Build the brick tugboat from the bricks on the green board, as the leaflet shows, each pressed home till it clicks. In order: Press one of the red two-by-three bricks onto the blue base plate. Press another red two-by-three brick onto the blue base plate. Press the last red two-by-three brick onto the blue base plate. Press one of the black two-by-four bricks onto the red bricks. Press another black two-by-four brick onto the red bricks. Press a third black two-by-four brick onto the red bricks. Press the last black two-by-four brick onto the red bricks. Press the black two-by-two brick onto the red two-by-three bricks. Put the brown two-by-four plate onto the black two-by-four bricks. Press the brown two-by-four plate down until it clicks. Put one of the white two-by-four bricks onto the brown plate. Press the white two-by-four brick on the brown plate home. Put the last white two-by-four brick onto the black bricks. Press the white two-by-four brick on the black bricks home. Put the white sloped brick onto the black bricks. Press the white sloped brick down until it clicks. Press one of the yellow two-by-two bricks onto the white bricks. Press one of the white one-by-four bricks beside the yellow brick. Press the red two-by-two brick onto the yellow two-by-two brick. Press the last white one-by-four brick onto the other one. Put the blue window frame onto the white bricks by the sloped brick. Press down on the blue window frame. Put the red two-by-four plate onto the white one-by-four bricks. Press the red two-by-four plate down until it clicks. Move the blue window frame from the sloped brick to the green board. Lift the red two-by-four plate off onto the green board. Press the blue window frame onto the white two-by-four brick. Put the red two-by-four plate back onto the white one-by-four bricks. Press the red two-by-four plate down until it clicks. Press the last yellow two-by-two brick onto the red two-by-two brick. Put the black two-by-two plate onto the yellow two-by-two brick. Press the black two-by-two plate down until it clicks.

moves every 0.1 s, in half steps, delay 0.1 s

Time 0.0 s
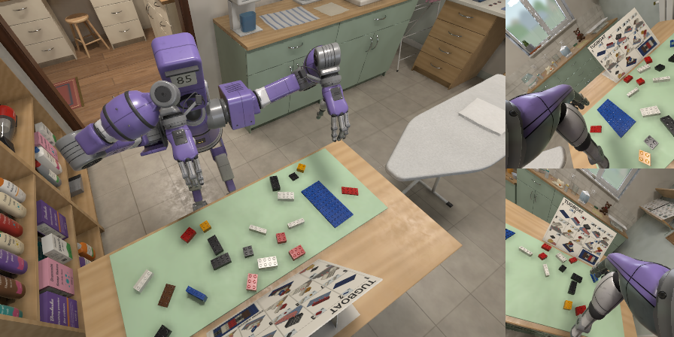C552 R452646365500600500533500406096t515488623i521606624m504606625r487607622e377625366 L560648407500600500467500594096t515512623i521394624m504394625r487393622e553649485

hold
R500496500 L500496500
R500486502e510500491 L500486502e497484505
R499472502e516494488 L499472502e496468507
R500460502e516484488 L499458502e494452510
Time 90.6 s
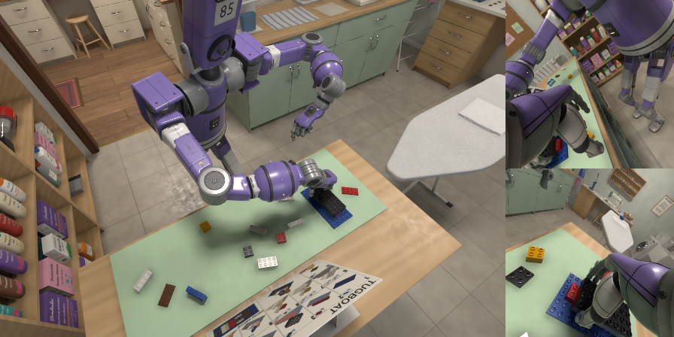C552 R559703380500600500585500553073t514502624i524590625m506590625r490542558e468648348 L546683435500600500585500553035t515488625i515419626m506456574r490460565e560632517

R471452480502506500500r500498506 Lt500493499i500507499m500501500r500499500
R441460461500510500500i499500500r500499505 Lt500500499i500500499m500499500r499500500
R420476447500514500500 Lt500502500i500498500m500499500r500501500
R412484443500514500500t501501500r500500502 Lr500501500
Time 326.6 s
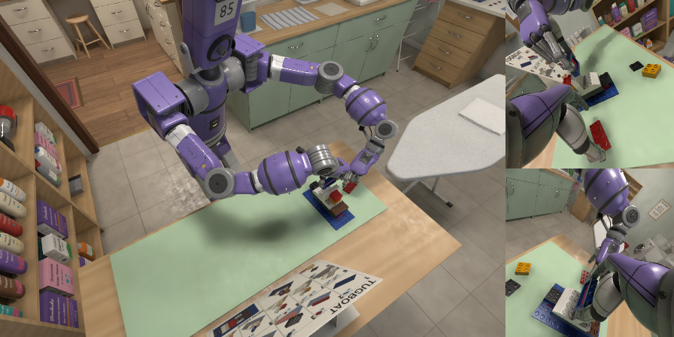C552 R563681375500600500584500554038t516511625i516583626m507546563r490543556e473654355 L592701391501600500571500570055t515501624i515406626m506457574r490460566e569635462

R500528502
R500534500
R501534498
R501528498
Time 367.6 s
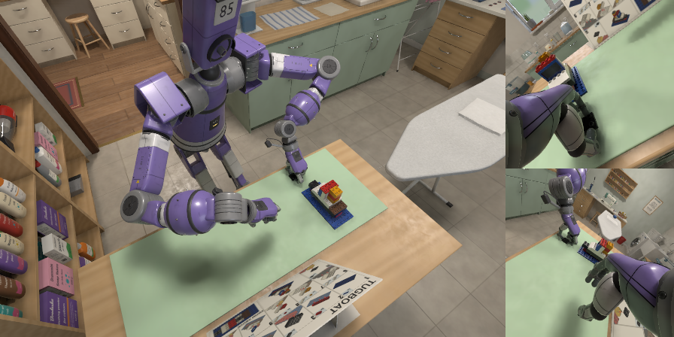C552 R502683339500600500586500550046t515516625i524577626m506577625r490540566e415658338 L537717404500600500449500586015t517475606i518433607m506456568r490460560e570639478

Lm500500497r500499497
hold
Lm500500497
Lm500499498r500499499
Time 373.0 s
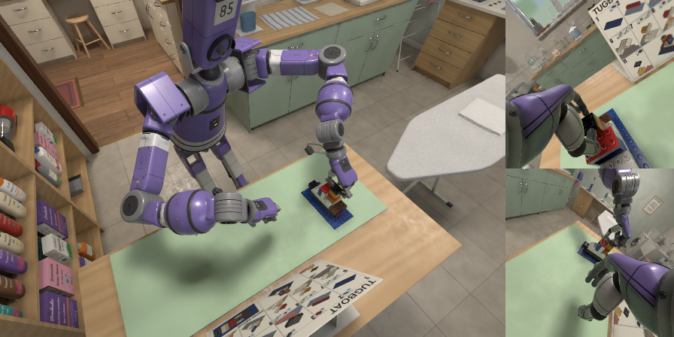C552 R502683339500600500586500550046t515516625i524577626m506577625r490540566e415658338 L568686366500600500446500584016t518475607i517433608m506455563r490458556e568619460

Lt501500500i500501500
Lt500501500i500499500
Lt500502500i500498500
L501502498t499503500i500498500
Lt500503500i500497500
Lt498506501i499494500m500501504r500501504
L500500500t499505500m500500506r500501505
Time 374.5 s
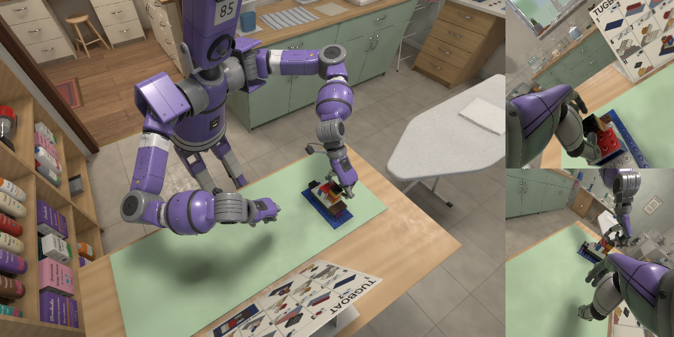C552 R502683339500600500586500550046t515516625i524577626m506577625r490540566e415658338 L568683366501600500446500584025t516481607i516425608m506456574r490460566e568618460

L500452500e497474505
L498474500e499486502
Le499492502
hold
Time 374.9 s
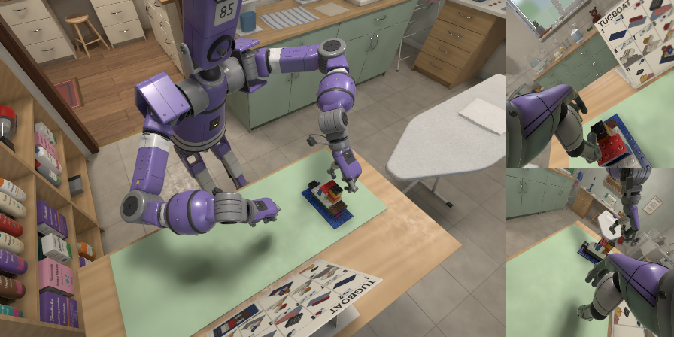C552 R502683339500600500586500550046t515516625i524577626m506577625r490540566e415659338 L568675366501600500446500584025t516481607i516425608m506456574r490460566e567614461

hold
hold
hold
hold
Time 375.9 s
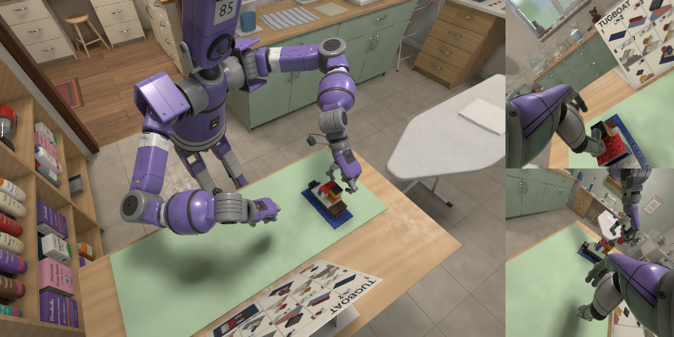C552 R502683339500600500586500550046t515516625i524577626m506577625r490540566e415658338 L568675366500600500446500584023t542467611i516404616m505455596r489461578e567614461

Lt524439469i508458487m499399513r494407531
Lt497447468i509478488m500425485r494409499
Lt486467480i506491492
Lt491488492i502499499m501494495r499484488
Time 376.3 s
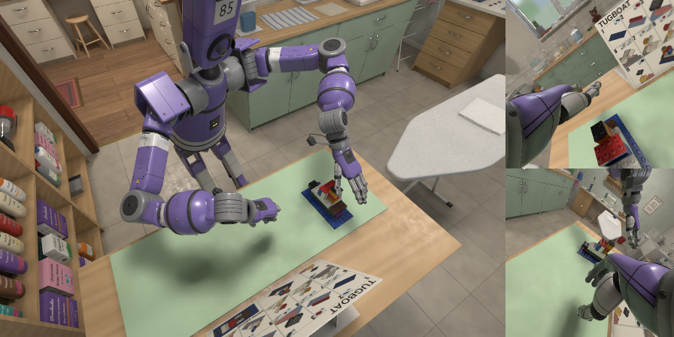C552 R502683339500600500586500550046t515516625i524577626m506577625r490540566e415658338 L568675366500600500446500584029t563400575i526359600m504353608r483362605e567614461

Lt495506506i494520517m500520512r500506504
Lt493522513i491551527m499567515r502549518
Lt483535513i492578520m501595483r505589496
Lt472543502i498568506m502576457r506583462
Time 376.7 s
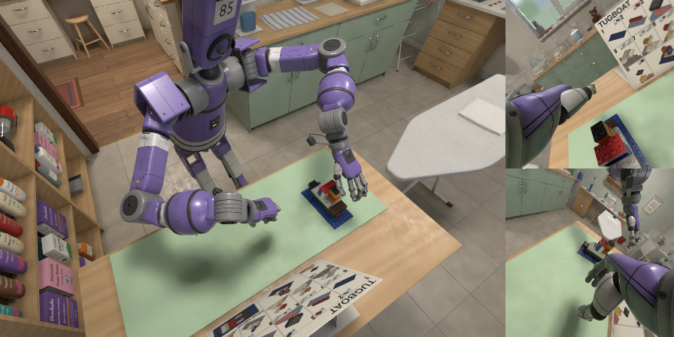C552 R502683339500600500586500550046t515516625i524577626m506577625r490540566e415658338 L568675366500600500446500584000t551418587i516410628m503422621r484414620e567614461

Lt472536496i501541497m503535458r506547450
Lt482522495i501513497m501507480r502512469
Lt491510497i500502499m500502493
Lt493503495m500500495r500500494
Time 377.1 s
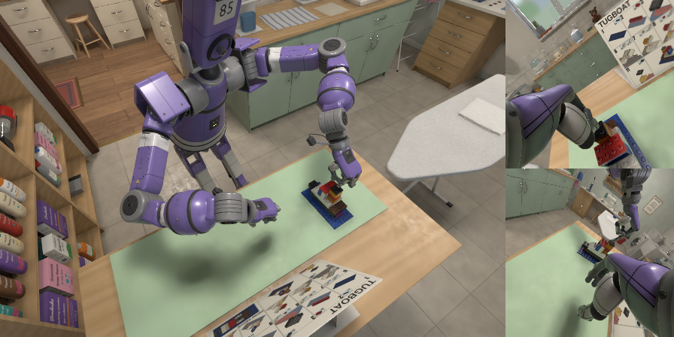C552 R502683339500600500586500550046t515516625i524577626m506577625r490540566e415658338 L568675366500600500446500584000t525454584i517450625m506456578r490460570e567614461

L500502500496500499500t496502497
L500506502485500495500i500499500
L499510504475500491500t499500498
L497512507473500490500t499499498i499498501
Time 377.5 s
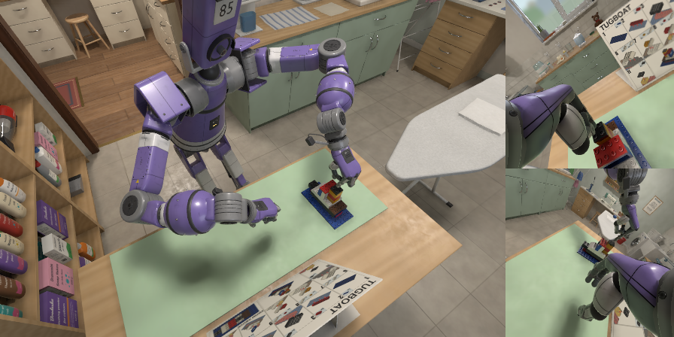C552 R502683339500600500586500550046t515516625i524577626m506577625r490540566e415658338 L568676366504600491446510584000t522457582i518454624m506456575r490460566e568616464

L497512507473500490500i499498501
L497510505473502490500
L499510504477502491500
L499508504484502494500
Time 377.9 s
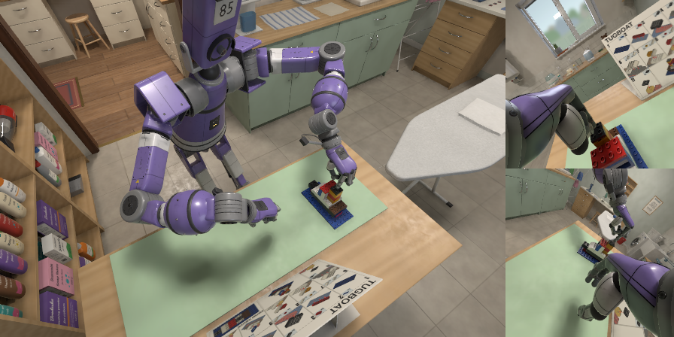C552 R502683339500600500586500550046t515516625i524577626m506577625r490540566e415658338 L568678367510596473449528581000t521456580i517453624m506456575r490460566e570623471

L500504502489500498500
L500502500
hold
hold
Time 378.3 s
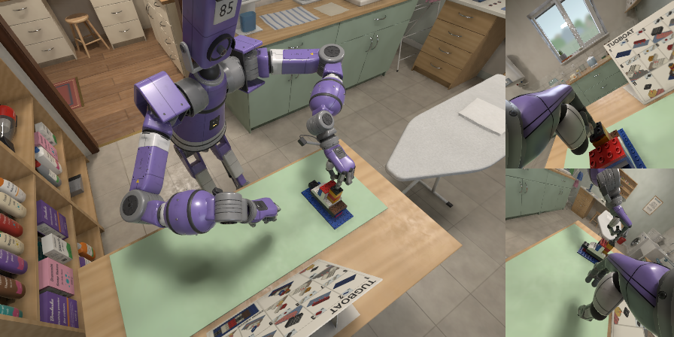C552 R502683339500600500586500550046t515516625i524577626m506577625r490540566e415658338 L568679367511594469449532580000t521456580i517453624m506456575r490460566e570625473

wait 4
L500502502
hold
hold
hold
L499502502
L499504504
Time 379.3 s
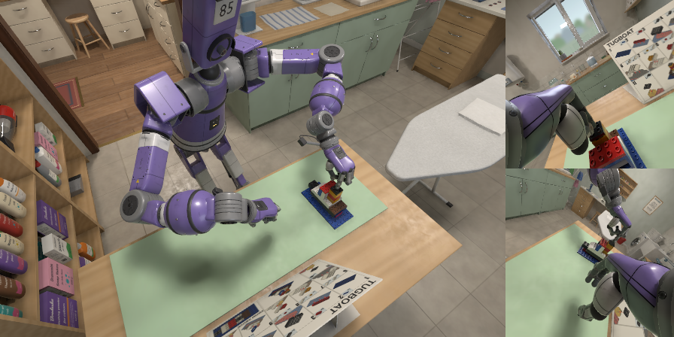C552 R502683339500600500586500550046t515516625i524577626m506577625r490540566e415658338 L568679367511594469449532580000t521456580i517453624m506456575r490460566e570625473

L499512504
L500518502
L500522500
L500526500e501508496
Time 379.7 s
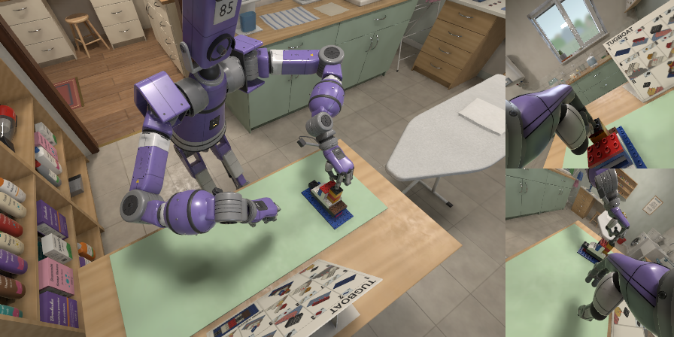C552 R502683339500600500586500550046t515516625i524577626m506577625r490540566e415658338 L568681367511594468449533579000t521456580i517453624m506456575r490460566e570627473

L500524500502500500500
hold
L500512500i500499500
L500504500
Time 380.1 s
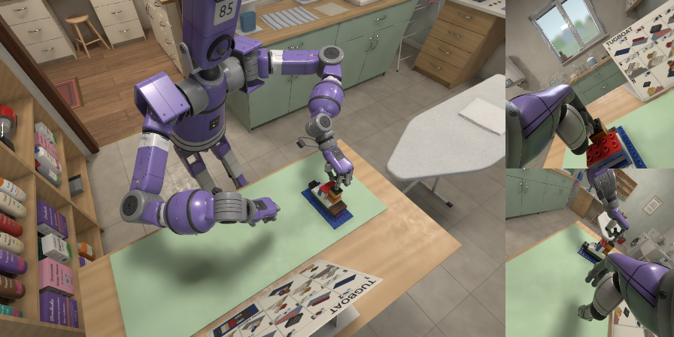C552 R502683339500600500586500550046t515516625i524577626m506577625r490540566e415659338 L568681367512594468449533579000t521456580i517453624m506456575r490460566e570626473

L500502500i500498501
hold
Li499497501
hold
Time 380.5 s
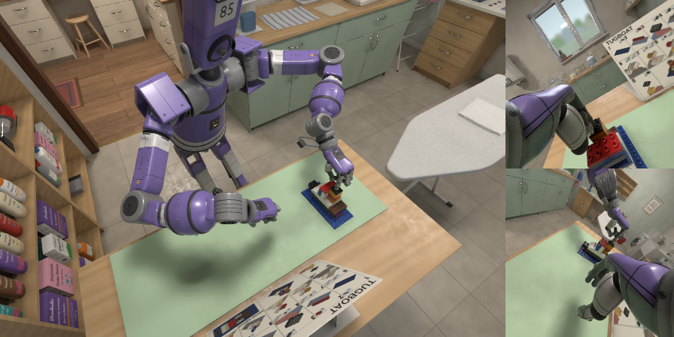C552 R502683339500600500586500550046t515516625i524577626m506577625r490540566e415659338 L568681367511594469449533580000t521456580i517452625m506456575r490460566e571626473

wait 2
L500494500
L500484500
L500468500
L497458505502500500500i500501500
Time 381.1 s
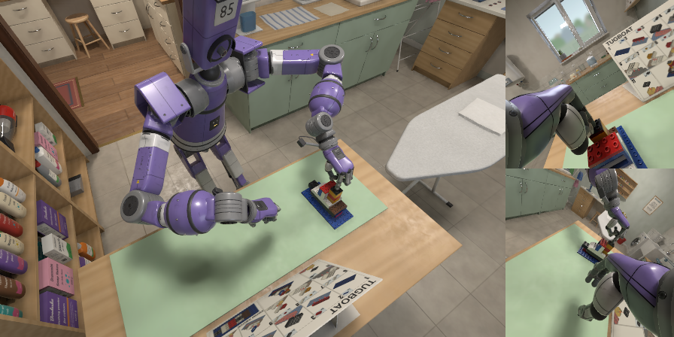C552 R502683339500600500586500550046t515516625i524577626m506577625r490540566e415659338 L568679367511594469449532580000t521456580i517451625m506456575r490460566e570625473

L491448523509500504500e498460517
L481444542516500506500e494444526
L474454562523498509500
L468462571527498510500
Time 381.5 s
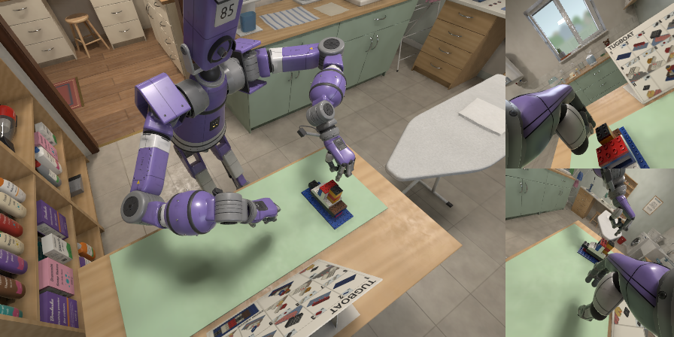C552 R502682339500600500586500550046t515516625i524577626m506577625r490540566e415657338 L565669373509597476448525582000t521456580i517452625m506456575r490460566e569615478

L469484575531500511500
L471478569527500510500
L478484553523500509500
L483488539516500506500
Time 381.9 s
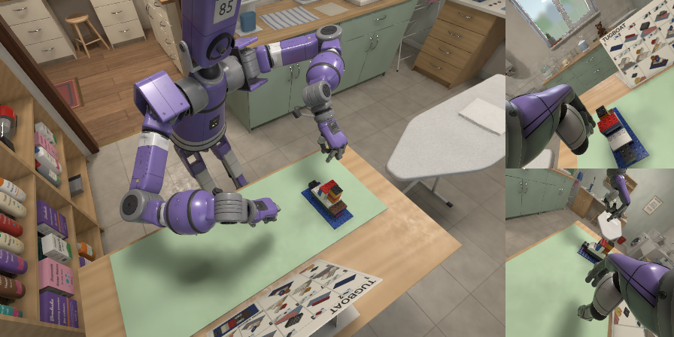C552 R502683339500600500586500550046t515516625i524577626m506577625r490540566e415658338 L559664388502600494446507584000t521456580i517452625m506456575r490460566e568610485

L491494521511500504500
L497498507
hold
hold
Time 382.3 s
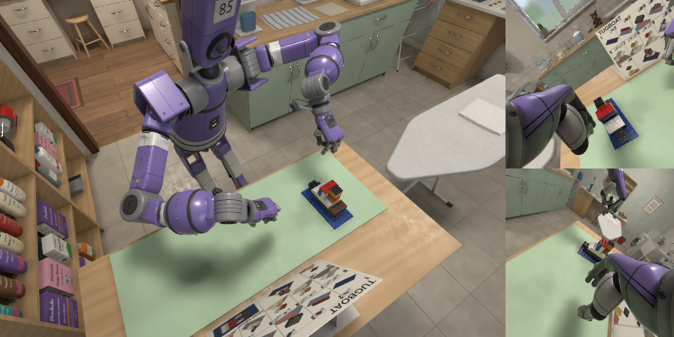C552 R502683339500600500586500550046t515516625i524577626m506577625r490540566e415658338 L557663393500600500446500584000t521456580i517452625m506456575r490460566e568609485

hold
Lt500500508i499492502m500500504r500500501
Lt498507527i499473504m499497520r500502513
Lt496530542i500460503m498475542r499490539
Lt495553533i502458499m498452543r497454553
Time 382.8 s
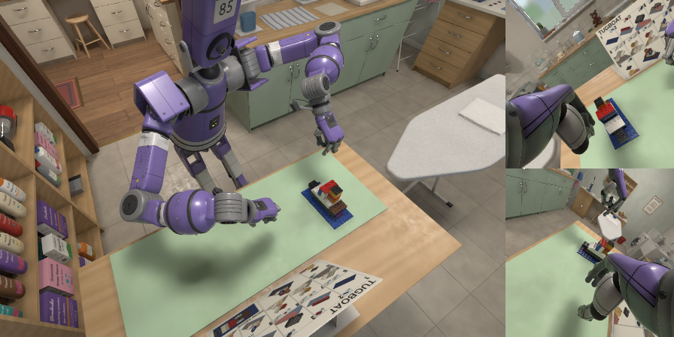C552 R502683339500600500586500550046t515516625i524577626m506577625r490540566e415658338 L557663393500600500446500584000t520459599i516434628m505456589r490462575e568609485

Lt496548515i504470496m499444527r498436539
Lt499526500i504483496m500462508r499446514
Lt500510498m500481501
Lt500504499m500494500r500490498
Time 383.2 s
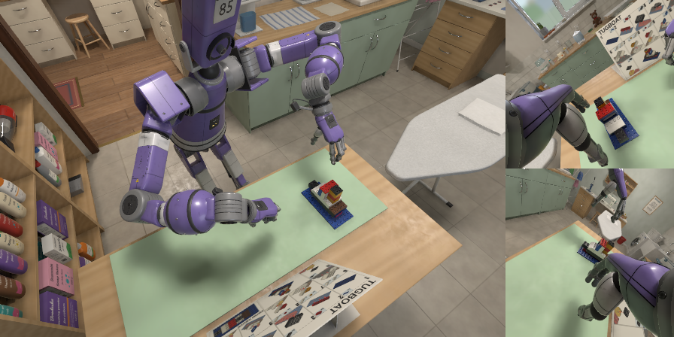C552 R502683339500600500586500550046t515516625i524577626m506577625r490540566e415658338 L557663393500600500446500584096t515509624i520397625m504398626r488399623e568609485

hold
hold
hold
hold
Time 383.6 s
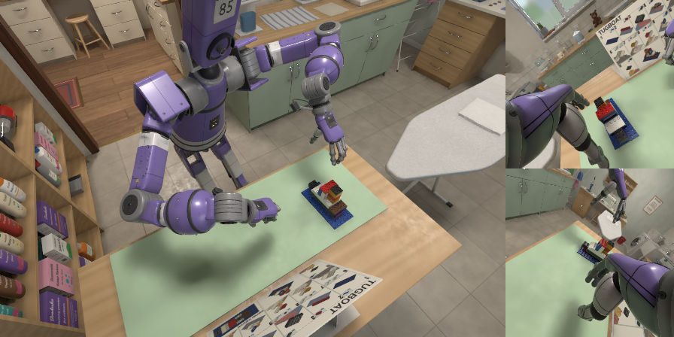C552 R502683339500600500586500550046t515516625i524577626m506577625r490540566e415658338 L557663393500600500446500584096t515512623i521396625m504394626r487393621e568609485

hold
hold
hold
hold
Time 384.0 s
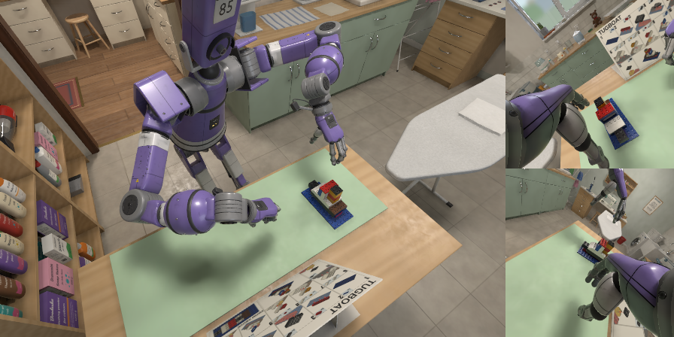C552 R502683339500600500586500550046t515516625i524577626m506577625r490540566e415658338 L557663393500600500446500584096t515512623i521396625m504394626r487393621e568609485

hold
hold
hold
hold
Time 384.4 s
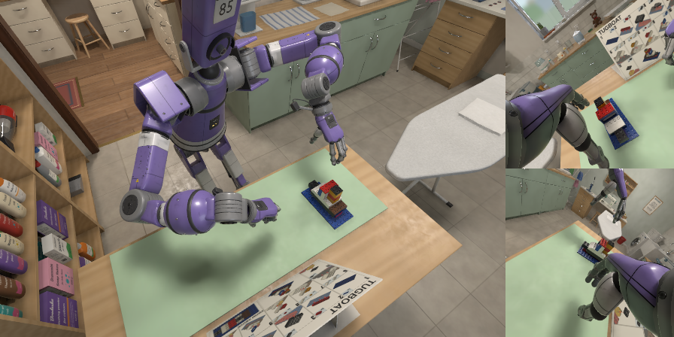C552 R502683339500600500586500550046t515516625i524577626m506577625r490540566e415658338 L557663393500600500446500584096t515512623i521396625m504394626r487393621e568609485

done
